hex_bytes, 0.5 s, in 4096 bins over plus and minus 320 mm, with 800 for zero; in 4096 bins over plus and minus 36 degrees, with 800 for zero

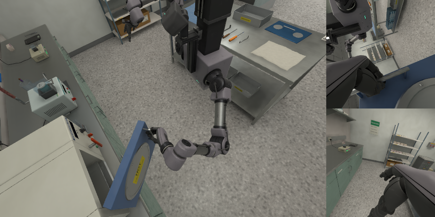R -342 592 1067, -40 92 -4, -33 -10 94, 96, tips 15 -12 123, 26 105 124, 5 106 125, -16 106 122, -40 102 103. L -162 731 307, -89 35 29, -31 1 -95, 0, tips 14 -43 122, 21 -51 124, 5 -48 124, -11 -47 122, -29 -51 109. Base. Camera 1925, -10 84 54, 99 12 0

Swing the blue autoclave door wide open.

8008008008008008000008008008008008008008008008008008008008008008008FA8B356291B7CE839FFF8008008008008008008008008008008008007FA7F3803800800800
